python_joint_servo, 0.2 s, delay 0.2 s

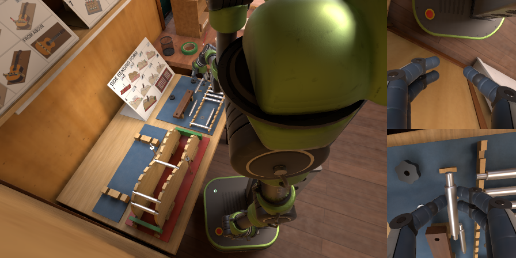R joints 85 1 75 40 -62 107, 181 -614 869, 2 3 -100, -90 44 0, 10, tips 0 -13 144, 12 13 146, -12 13 146. L joints -3 -17 40 2 -63 1, 34 219 661, 0 0 -100, -100 0 0, 34, tips 0 26 146, 12 -25 147, -12 -25 147. Torso joints 841. Base. Camera 167 391 1846, 6 -56 -83, -99 4 -10
right.servo_j([1.481, 0.023, 1.314, 0.701, -1.074, 1.863])
right.gripper.move(0.010)
right.move_thumb(0.000, -0.013, 0.144)
right.move_index(0.012, 0.013, 0.146)
right.move_middle(-0.012, 0.013, 0.146)
left.servo_j([-0.048, -0.298, 0.700, 0.033, -1.101, 0.024])
left.gripper.move(0.034)
left.move_thumb(0.000, 0.026, 0.146)
left.move_index(0.012, -0.025, 0.147)
left.move_middle(-0.012, -0.025, 0.147)
torso.move(0.841)
base.move(0.000, 0.000, 0.000)

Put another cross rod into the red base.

right.servo_j([1.321, -0.196, 1.666, 0.639, -1.246, 1.889])
right.gripper.move(0.000)
right.move_thumb(0.000, 0.007, 0.134)
right.move_index(0.012, -0.004, 0.138)
right.move_middle(-0.012, -0.005, 0.138)
left.servo_j([-0.049, -0.298, 0.700, 0.034, -1.101, 0.024])
